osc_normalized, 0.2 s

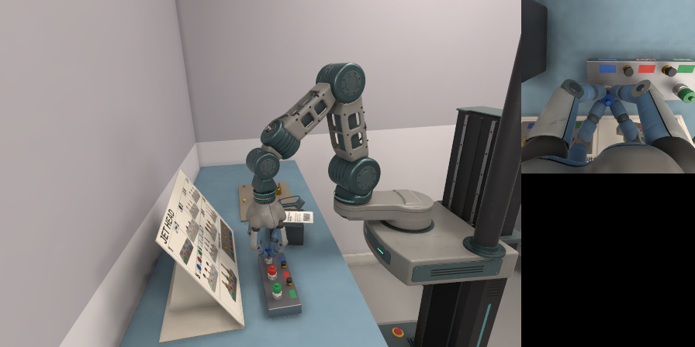R 496 73 73, 0 0 -100, 64 77 0, 16, tips 0 -17 157, 17 0 157, 0 18 157, -18 0 157. Base. Camera 521 764 568, -2 -94 -35, -100 5 -6

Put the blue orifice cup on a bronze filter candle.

[0.001, 0.000, -0.007, 0.000, 0.000, 0.000, 0.98, 0.000, 0.000, 0.000, 0.000, 0.000, 0.000, 0.000, 0.000, 0.000, 0.000, 0.000, 0.000, 0.000, 0.000, 0.000]
